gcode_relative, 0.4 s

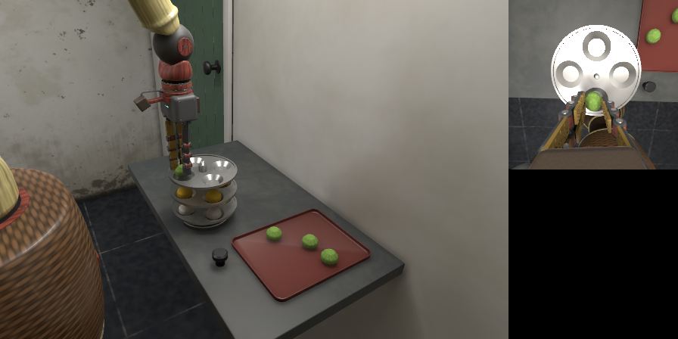R 444 29 931, 0 0 -100, -8 -100 0, 30. Base. Camera 87 -620 1323, 59 64 -49, 75 -66 4

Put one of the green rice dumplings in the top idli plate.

G91 G1 X-0.4 Y-2.8 Z-1.9 A0.0 B0.0 C0.0 S28.0
